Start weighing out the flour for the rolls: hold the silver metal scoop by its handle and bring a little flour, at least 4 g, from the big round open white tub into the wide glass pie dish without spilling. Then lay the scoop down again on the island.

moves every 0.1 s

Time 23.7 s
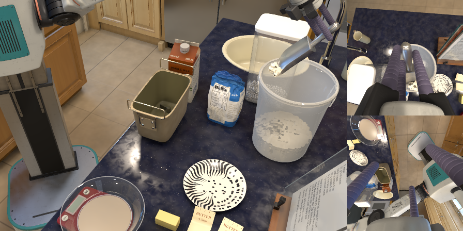C543 R382599441500600500405500469116e291574447 L603631466566575489488496401031e470599511

hold
hold
hold
hold
hold
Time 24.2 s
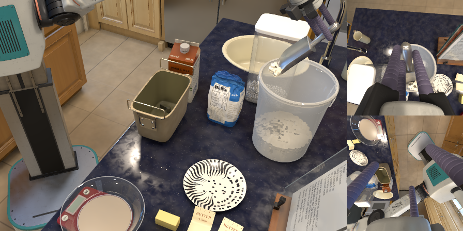C543 R382599441500600500405500469116e291574447 L603631466566575489488496401031e470599511

hold
hold
hold
hold
hold
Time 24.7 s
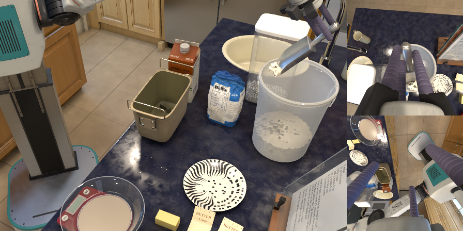C543 R382599441500600500405500469116e291574447 L603631466566575489488496401031e470599511

hold
hold
hold
hold
hold
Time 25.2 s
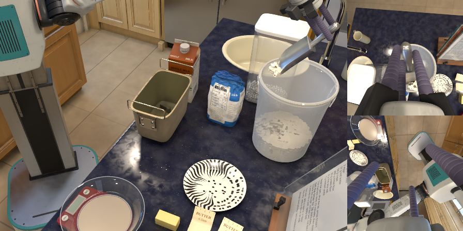C543 R382599441500600500405500469116e291574447 L603631466566575489488496401031e470599511

hold
hold
hold
hold
hold
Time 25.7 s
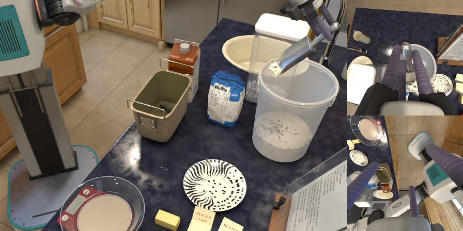C543 R382599441500600500405500469116e291574447 L603631466566575489488496401031e470599511

hold
hold
hold
hold
hold
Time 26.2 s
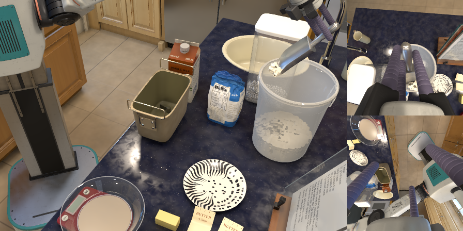C543 R382599441500600500405500469116e291574447 L603631466566575489488496401031e470599511

hold
hold
hold
hold
hold
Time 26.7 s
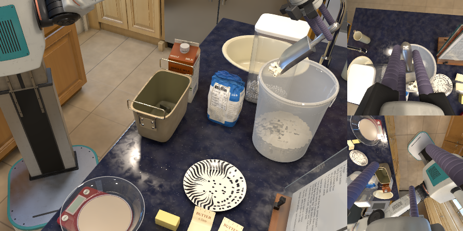C543 R382599441500600500405500469116e291574447 L603631466566575489488496401031e470599511

hold
hold
hold
hold
hold
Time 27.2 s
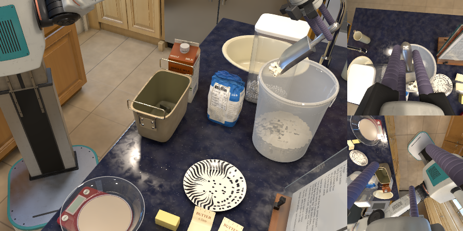C543 R382599441500600500405500469116e291574447 L603631466566575489488496401031e470599511

hold
hold
hold
hold
hold
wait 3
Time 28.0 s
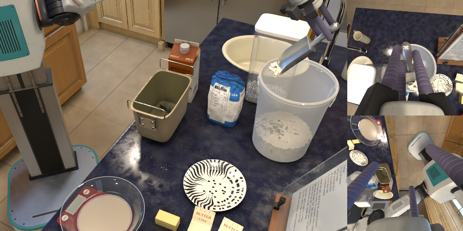C543 R382599441500600500405500469116e291574447 L603631466566575489488496401031e470599511

hold
hold
hold
hold
hold
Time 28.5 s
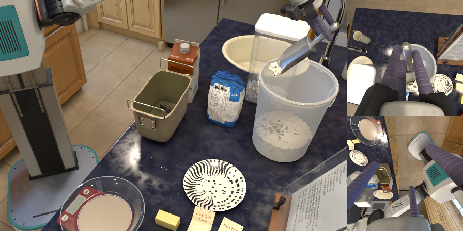C543 R382599441500600500405500469116e291574447 L603631466566575489488496401031e470599511

hold
hold
hold
hold
hold
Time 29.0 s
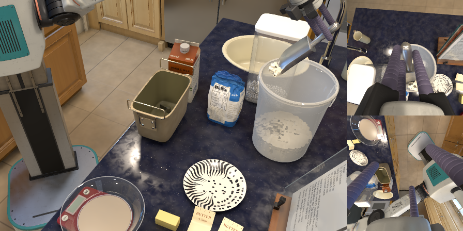C543 R382599441500600500405500469116e291574447 L603631466566575489488496401031e470599511

hold
hold
hold
hold
hold
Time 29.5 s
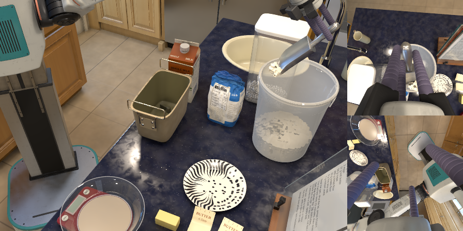C543 R382599441500600500405500469116e291574447 L603631466566575489488496401031e470599511

hold
hold
hold
hold
hold
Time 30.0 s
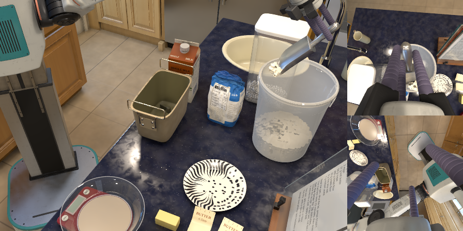C543 R382599441500600500405500469116e291574447 L603631466566575489488496401031e470599511

hold
hold
hold
hold
hold
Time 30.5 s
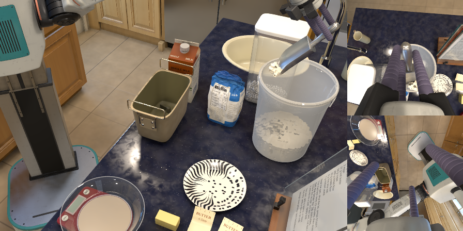C543 R382599441500600500405500469116e291574447 L603631466566575489488496401031e470599511

hold
hold
hold
hold
hold
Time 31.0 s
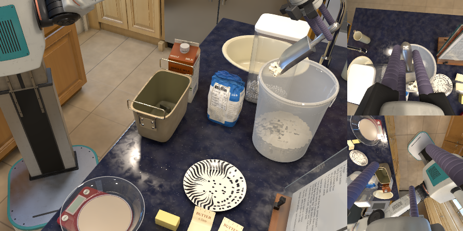C543 R382599441500600500405500469116e291574447 L603631466566575489488496401031e470599511

hold
hold
hold
hold
hold
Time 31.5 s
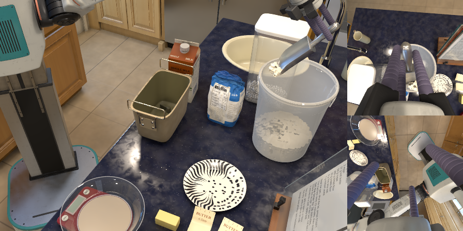C543 R382599441500600500405500469116e291574447 L603631466566575489488496401031e470599511

hold
hold
hold
hold
hold
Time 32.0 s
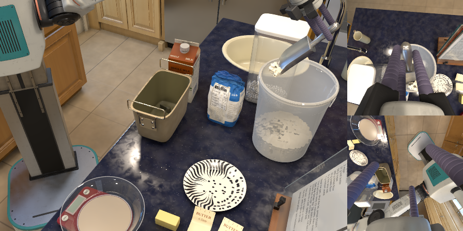C543 R382599441500600500405500469116e291574447 L603631466566575489488496401031e470599511

hold
hold
hold
hold
hold
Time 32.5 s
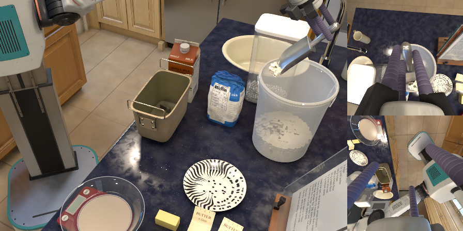C543 R382599441500600500405500469116e291574447 L603631466566575489488496401031e470599511

hold
hold
hold
hold
hold
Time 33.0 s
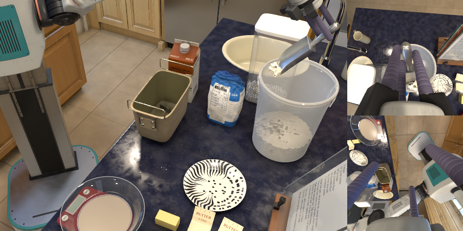C543 R382599441500600500405500469116e291574447 L603631466566575489488496401031e470599511

hold
hold
hold
hold
hold
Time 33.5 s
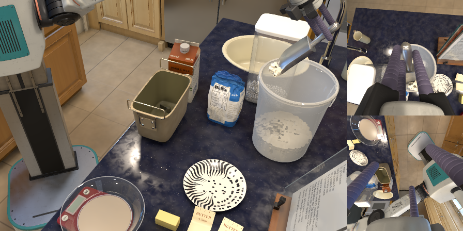C543 R382599441500600500405500469116e291574447 L603631466566575489488496401031e470599511

hold
hold
hold
hold
hold
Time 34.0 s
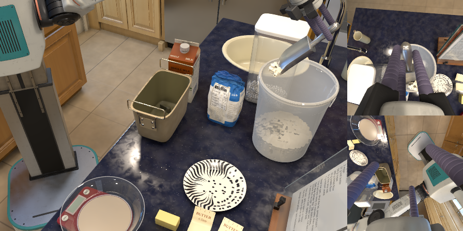C543 R382599441500600500405500469116e291574447 L603631466566575489488496401031e470599511

hold
hold
hold
hold
hold
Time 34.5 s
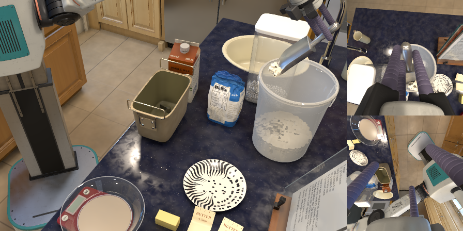C543 R382599441500600500405500469116e291574447 L603631466566575489488496401031e470599511

hold
hold
hold
hold
hold
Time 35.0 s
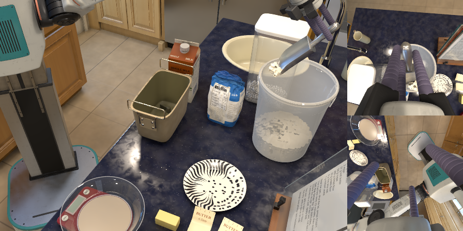C543 R382599441500600500405500469116e291574447 L603631466566575489488496401031e470599511

hold
hold
hold
hold
hold
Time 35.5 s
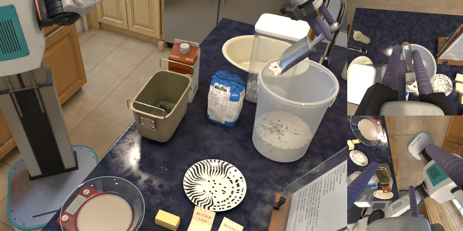C543 R382599441500600500405500469116e291574447 L603631466566575489488496401031e470599511

hold
hold
hold
hold
hold
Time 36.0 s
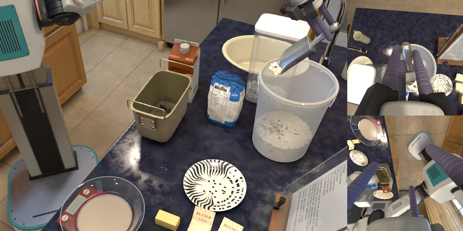C543 R382599441500600500405500469116e291574447 L603631466566575489488496401031e470599511

hold
hold
hold
hold
hold
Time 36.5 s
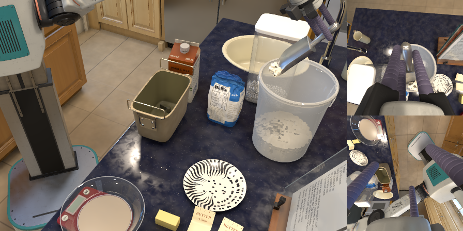C543 R382599441500600500405500469116e291574447 L603631466566575489488496401031e470599511

Le503504503
hold
Le505506505
hold
Le505507504
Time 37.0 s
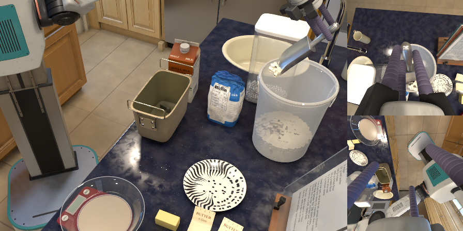C543 R382599441500600500405500469116e291574446 L603631466566575489488496401031e471598513

Le505508504
Le505508504
hold
Le505508503
hold
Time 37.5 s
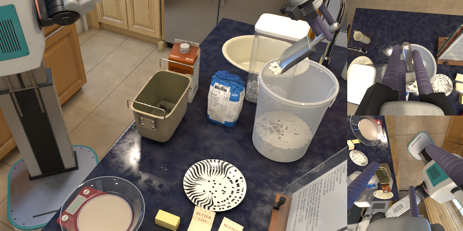C543 R381599441500600500405500469116e291574447 L603631466566575489488496401031e473600517

Le505508503
hold
Le505509502
hold
Le504510501
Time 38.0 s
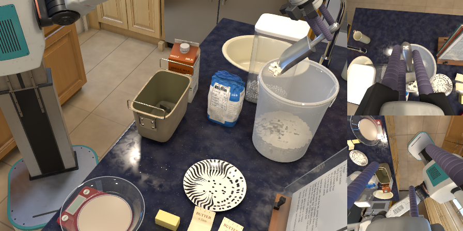C543 R382599441500600500405500469116e291574446 L603631466566575489488496401031e475601520

R498499501
Le504509500
hold
Le505510500
hold
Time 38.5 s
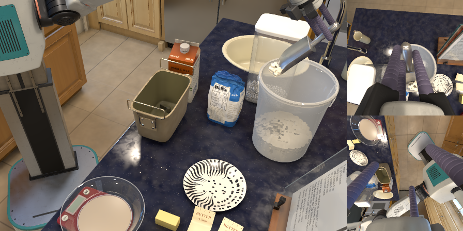C543 R382599441500600500405500469116e291574447 L603630466566575489488496401031e477604522

Le503509499
hold
Le504510499
hold
Le503509498
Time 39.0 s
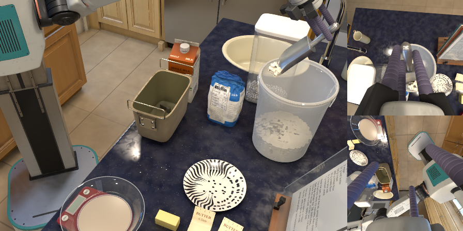C543 R382599441500600500405500469116e291574447 L603631466566575489488496401031e479607524

hold
Le503510497
hold
Le502508496
hold
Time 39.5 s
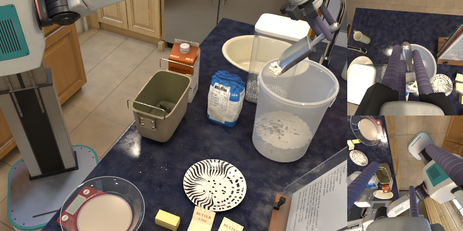C543 R382599441500600500405500469116e291574446 L603631466566575489488496401031e481610525

Le502509496
hold
R497499501 L496497502e501507495
R493499499 L492489502e500502496
R487500497 L486483501500499501500
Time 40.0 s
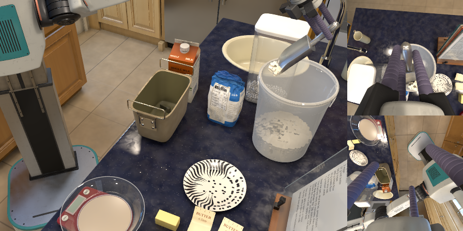C543 R381599441500600500405500469116e290574446 L602630466566575489488496401031e482612526

R480499496 L477480497500500503500
R476499495 L468485492501501506500
R476499494 L461497485502501510500
R477500494 L458511478503502512500
R478500493 L460520471503503512500
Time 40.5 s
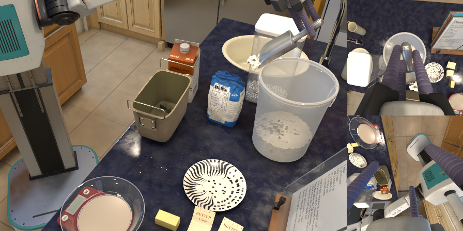C543 R370599437500600500405500469116e279575445 L586626459555583490487497401031e480608525

R478499494 L463524468502503512500
R477499494 L463525466502503511500
R477499494 L463525466502503510500
R476499495 L462524466501503508500
R477499495 L462523467501503507500e498508483
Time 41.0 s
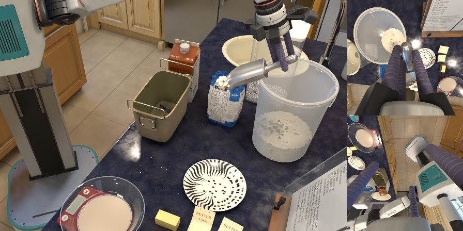C543 R358599433500600500405500469116e268576445 L567640440539592491482498402031e478609517

R482499496 L461521468501503505500e499508487
R488499498 L461521468501502503500
Re498498503 L461520469500502502500
L461519469500503502500
L461519469500503501500
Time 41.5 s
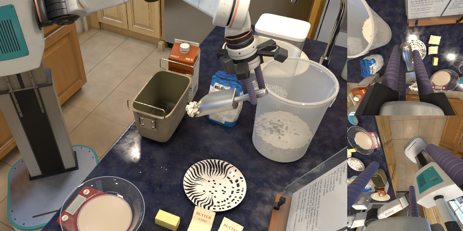C543 R353599432500600500405500469116e264576447 L548651424534594491478498402031e478611513

R498500501 L460519470500503501500
L459519469499503500500
L460519470e495504484
L460520471499502499500
L460520471500503499500
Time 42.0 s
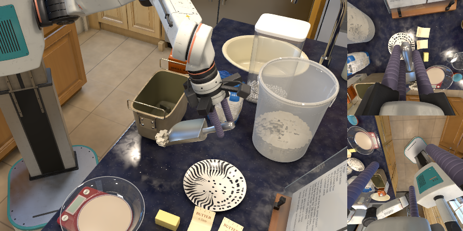C543 R353599432500600500405500469116e264576447 L525664404534593489473498404031e475611507

L461520471500503499500
L461521470499503499500
L461522471499503499500e489507475
L462523472499503499500e489510474
L463525472499503499500
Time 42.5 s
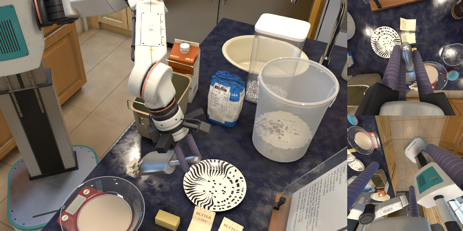C543 R353599432500600500405500469116e264576447 L504678388536592486468498405031e470612495

L463525473499503499500
L463525474499502499500
L465524476498502498500
L468523481497502495500e487510479
L472520488497502493500
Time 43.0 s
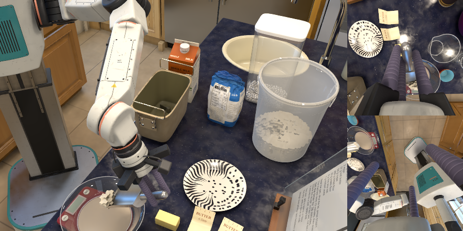C543 R353599431500600500405500469116e264576447 L485692373540590483464498407031e461615482

L477514496496501491500
L481507501495501489500
L484499505494500488500
L484494507494500488500
L483490508494500487500
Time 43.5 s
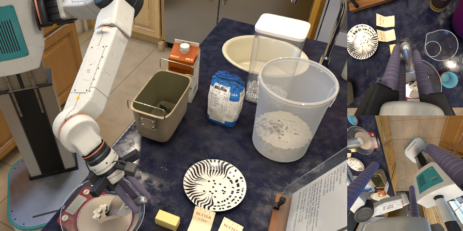C543 R353599432500600500405500469116e264576447 L475696373558577473462496407031e457610480

L482488509494500486500e484486493
L479486509494500484500e481487491
L478485510493499483500
L477485511493499483500
L476486512493500483500
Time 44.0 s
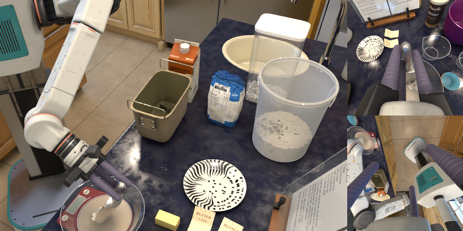C543 R353599432500600500405500469116e264576447 L464689378577552464461495408031e445600477

L475488512493500483500
L475490512493499483500e463498480
L476492512492499483500e461503478
L476494512492499483500e457506477
L476496511493499483500
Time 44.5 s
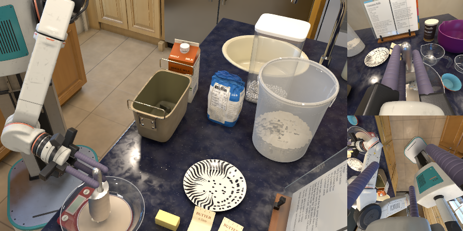C543 R353599432500600500405500469116e264576447 L451685384589519459459494409031e424597467

L477498511493499483500
L479500511492499483500
L481501511492499483500e463527480
L484502509492499483500e478534481
L489504507493500484500e484537482
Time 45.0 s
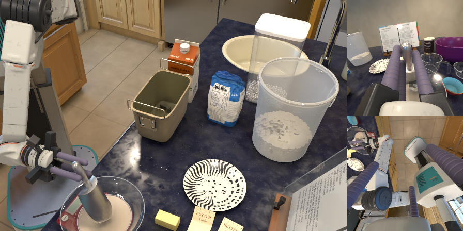C543 R352599432500600500405500469116e264576447 L440685389590488459458494409031e402608457

L494504504494500486500e486532486
L497503503495500490500e486525490
L499501502497500495500
hold
L500498502500500500500
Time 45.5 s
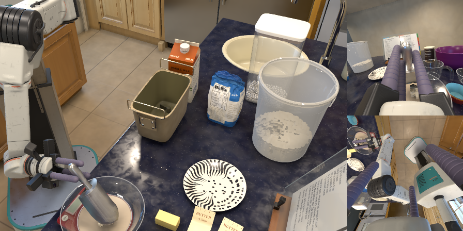C543 R352599431500600500405500469116e264576447 L438687390586468461457494410031e396617453

hold
hold
hold
L502499502
R501499503 L504500502
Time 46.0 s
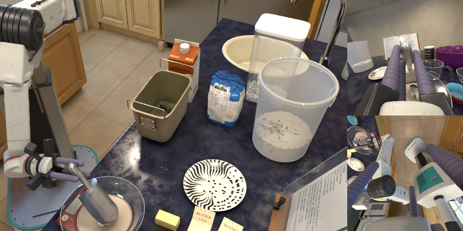C543 R352599431500600500405500469116e264576447 L438687390586468461457495410031e396617453

R501498503
L502499501
hold
hold
hold
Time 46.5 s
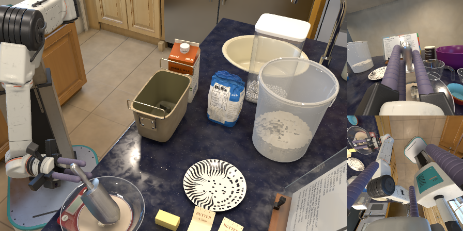C543 R353599432500600500405500469116e265576447 L439687390586468461457495410031e397617453

hold
hold
hold
hold
L508491499502500504500
